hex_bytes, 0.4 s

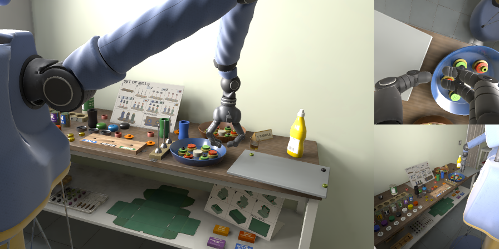R 176 495 1217, -1 100 0, -99 -1 11, 20, tips 0 -22 159, 15 21 160, -15 21 160. Base. Camera 577, 1 32 95, 100 -5 0

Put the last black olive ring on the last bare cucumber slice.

7FC3477F1800800800DE8800800800800800800800800800800800800
